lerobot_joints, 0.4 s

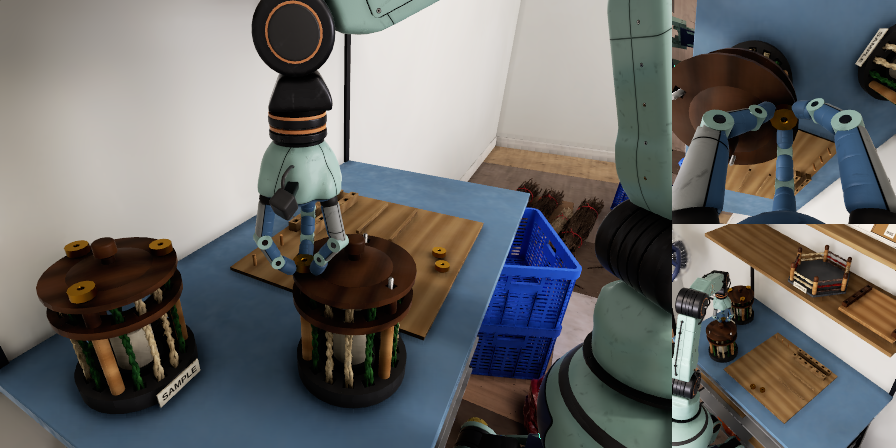R joints -33 2 104 -7 64 41, 346 216 990, 0 0 -100, 100 -8 0, 20, tips 0 -18 146, 16 8 146, -15 10 146. Torso joints 154. Base. Camera 103 558 1258, 44 -77 -47, -87 -50 0
{"j1.pos": -33.4, "j2.pos": 2.1, "j3.pos": 104.4, "j4.pos": -7.0, "j5.pos": 64.2, "j6.pos": 40.8, "grip.pos": 14, "thumb_x.pos": 0.0, "thumb_y.pos": -18.1, "thumb_z.pos": 146.3, "index_x.pos": 16.3, "index_y.pos": 8.3, "index_z.pos": 146.3, "middle_x.pos": -15.0, "middle_y.pos": 9.9, "middle_z.pos": 145.8, "t1.pos": 154.3, "forward.pos": 0.0, "left.pos": 0.0, "turn_left.pos": 0.0}

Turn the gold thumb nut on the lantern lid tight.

{"j1.pos": -33.2, "j2.pos": 2.2, "j3.pos": 104.1, "j4.pos": -6.7, "j5.pos": 64.6, "j6.pos": 94.7, "grip.pos": 4, "thumb_x.pos": 0.0, "thumb_y.pos": 2.7, "thumb_z.pos": 135.3, "index_x.pos": -9.3, "index_y.pos": -7.1, "index_z.pos": 128.3, "middle_x.pos": 7.4, "middle_y.pos": -6.5, "middle_z.pos": 129.8, "t1.pos": 154.4, "forward.pos": 0.0, "left.pos": 0.0, "turn_left.pos": 0.0}
